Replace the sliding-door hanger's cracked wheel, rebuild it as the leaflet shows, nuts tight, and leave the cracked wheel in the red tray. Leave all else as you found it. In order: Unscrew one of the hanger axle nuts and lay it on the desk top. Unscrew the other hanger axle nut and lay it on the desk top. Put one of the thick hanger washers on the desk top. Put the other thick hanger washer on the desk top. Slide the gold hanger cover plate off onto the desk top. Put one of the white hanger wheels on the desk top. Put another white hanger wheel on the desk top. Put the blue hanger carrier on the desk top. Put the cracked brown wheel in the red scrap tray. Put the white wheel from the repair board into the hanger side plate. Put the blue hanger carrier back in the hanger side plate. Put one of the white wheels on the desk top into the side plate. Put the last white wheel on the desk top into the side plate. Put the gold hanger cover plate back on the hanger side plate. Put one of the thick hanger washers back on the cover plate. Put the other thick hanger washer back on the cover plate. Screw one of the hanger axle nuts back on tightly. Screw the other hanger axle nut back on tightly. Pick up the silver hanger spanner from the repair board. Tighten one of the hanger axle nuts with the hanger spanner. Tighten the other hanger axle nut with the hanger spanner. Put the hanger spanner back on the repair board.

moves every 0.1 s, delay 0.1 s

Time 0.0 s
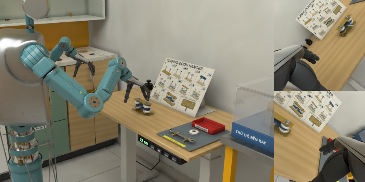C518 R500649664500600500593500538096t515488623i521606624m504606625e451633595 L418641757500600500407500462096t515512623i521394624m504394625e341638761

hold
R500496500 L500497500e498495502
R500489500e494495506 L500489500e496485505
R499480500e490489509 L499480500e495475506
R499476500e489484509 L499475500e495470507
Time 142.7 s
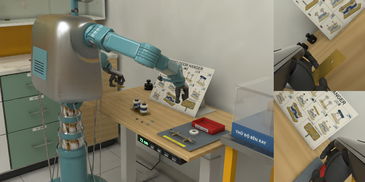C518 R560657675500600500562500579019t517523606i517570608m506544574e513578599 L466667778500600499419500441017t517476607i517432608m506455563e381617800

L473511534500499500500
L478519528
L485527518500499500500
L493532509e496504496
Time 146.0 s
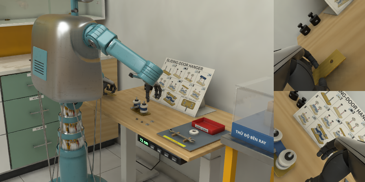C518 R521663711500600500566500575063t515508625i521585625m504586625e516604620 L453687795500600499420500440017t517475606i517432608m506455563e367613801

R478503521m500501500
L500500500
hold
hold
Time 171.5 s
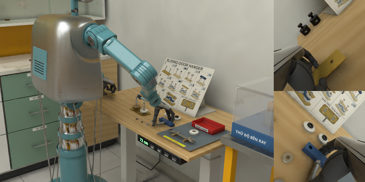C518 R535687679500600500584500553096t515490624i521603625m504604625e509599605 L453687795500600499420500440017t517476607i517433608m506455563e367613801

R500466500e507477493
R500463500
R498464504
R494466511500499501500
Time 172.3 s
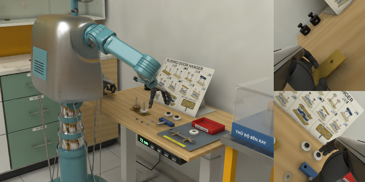C518 R529664690500600500582500558096t515490624i521603625m504604625e512592604 L453687795500600499420500440017t517476607i517433608m506455563e367613801

R474500544500494500500
R474500543500494500500e504528538
R474500543500494500500e503525541
R475500543500495500500e500524543
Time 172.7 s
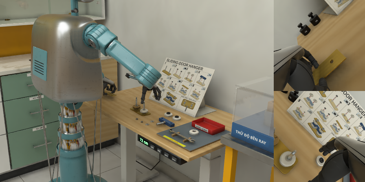C518 R518664709500600500577501564096t515490624i521603625m504604625e514606619 L453687795500600499420500440017t517476607i517433608m506455563e367613801

R474501543500495500500e497523543
R474501543500494500500e495520544
R474500543500494500500e494517544
R474500543500495500500e492514545
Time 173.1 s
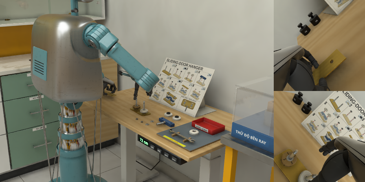C518 R507665727500600499571501570096t515490624i521603625m504604625e513615638 L453687795500600499420500440017t517476607i517433608m506455563e367613801

R479499534501496500500
R490499516
R498500503500499500500
hold
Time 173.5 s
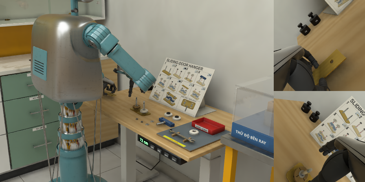C518 R500665738500600499568501573096t515490624i521603625m504604625e510620652 L453687795500600499420500440017t517476607i517433608m506455563e367613801

hold
R500510499501500500500t500507501i500493501m500494500
R500520498t500513501i500487501m500489500
R500521498t500512500i500487500m500488500
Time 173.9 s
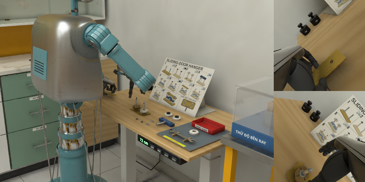C518 R500667738500600500568500574091t515494625i521599626m504601625e510620651 L453687795500600499420500440017t517476607i517433608m506455563e367613801

R500517500t500510499i500491499m500489500
R500514501501500500500t500501500i501500500m500498500
R500514500t500512500i500492500m500493500
R500514500t500503500i500498500m500499500
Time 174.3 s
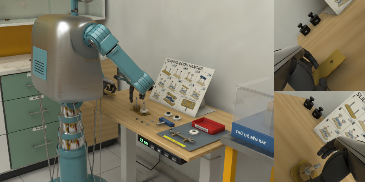C518 R500675738500600500568500574070t515504625i521589626m504590625e508622650 L453687795500600499420500440017t517476607i517433608m506455563e367613801

R500514500t500512500i500492500m500496500
R500514500t500496500i500503500m500501500e498502501
R499514500m500499500e498502501
R500514500m500501500e497502501
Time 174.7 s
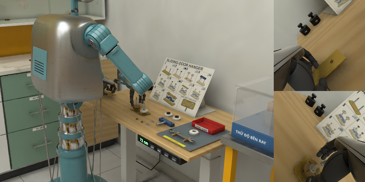C518 R500681738500600500568500574060t515511625i521584626m504587625e506624650 L453687795500600499420500440017t517476607i517433608m506455563e367613801

R500513499i500501500
R500508499
R500503500
hold
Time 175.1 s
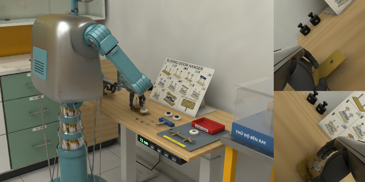C518 R500685738500600500568500574065t515507625i521587626m504587625e505624650 L453687795500600499420500440017t517476607i517433608m506455563e367613801

hold
Rt500502500i500498500m500497500
Rt500504500i500496500m500495500
Rm500495500
Rt500503500i500496500m500495500
Rt500503500i500495500m500495500
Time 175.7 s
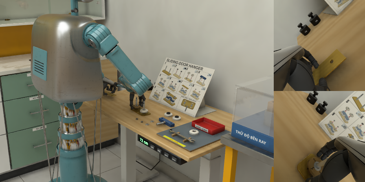C518 R500685738500600500568500574059t515510625i521583626m504583625e505625650 L453687795500600499420500440017t517476607i517433608m506455563e367613801

Rt500503500m500495500
Rt500504500i500495500m500495500
Rt500504500i500495500m500495500
Rt500504500i500494500m500495500
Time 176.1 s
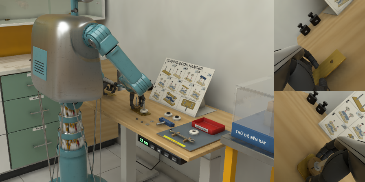C518 R500685738500600500568500574050t515513625i521578626m504577625e505625650 L453687795500600499420500440017t517476607i517433608m506455563e367613801

Rt500504500i500494500m500495500
Rt500504500i500499500m500495500
Rt500503499i500497499m500499499
Rt500509499i500493499m500498499
Rt500515497i500489498m500496498
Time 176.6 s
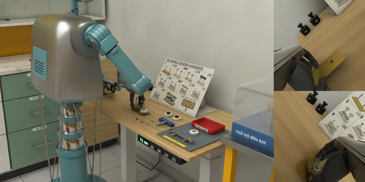C518 R500685738500600500568500573043t516516625i521574626m504573626e505625650 L453687795500600499420500440017t517476607i517433608m506455563e367613801

R500498500t501516498m500495499
R500486500t501517497i499488497m500494498
R500473500
R500467500
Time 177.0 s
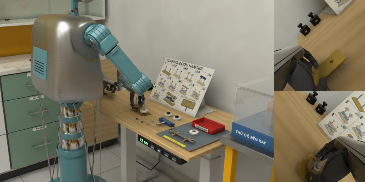C518 R500683738500600500568500573041t515517624i522573626m504572625e505624650 L453687795500600499420500440017t517476607i517433608m506455563e367613801

R500467500m500494499
R500467500e510491504
R500469500e510491504
R500481500e506494503
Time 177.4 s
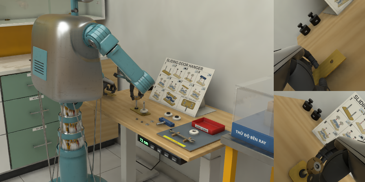C518 R500669738500600501568500573040t515517624i521573625m504572625e509621650 L453687795500600499420500440017t517476607i517433608m506455563e367613801

hold
hold
R500500500
B500499500
B499491500
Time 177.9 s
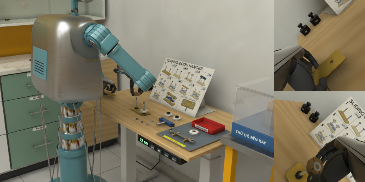C518 R500664738500600500568500573040t515517624i521573625m504572625e510619651 L453687795500600499420500440017t517476607i517433608m506455563e367613801

B498478499
B497463498
B496451497
B495446496
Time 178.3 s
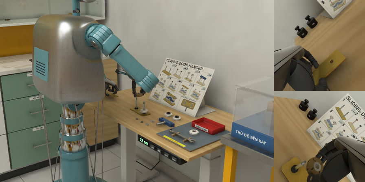C518 R504664730500600500568500573040t515517624i521573625m504572625e515619643 L458687787501600499420500440017t517476607i517433608m506455563e372613793

B495447497
B496453498
B497464498
B498479498
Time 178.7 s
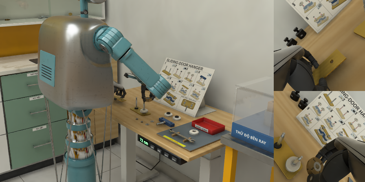C518 R518664709500600501569500573040t515517624i521573625m504572625e527619623 L471687767500600499420500441017t517476607i517433608m506455563e385613774

hold
hold
hold
hold
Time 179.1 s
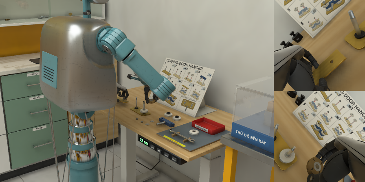C518 R521664705500600501569500572040t515517624i521573625m504572625e530619617 L474687762500600499419500441017t517476607i517433608m506455563e389613770

hold
hold
hold
R518500489500507500500
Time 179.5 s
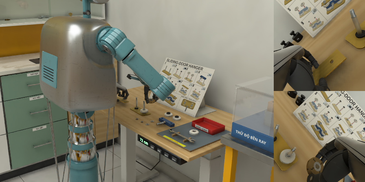C518 R521664705500600500569500572040t515517624i521573625m504572625e530619618 L474687763500600499419500441017t517476607i517433608m506455563e388613770

R537500478500513500500
R545500472500516500500
R545500473500517500500e507489477
R544499473500517500500e507488480
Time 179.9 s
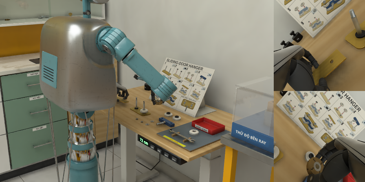C518 R533664698500600500579500561040t515517624i521573625m504572625e532617610 L474687762500600499419500441017t517476607i517433608m506455563e389613770

R545499474500516499500e506489482
R544500473499516500500
R545500473499516500500
R545500473500516500500
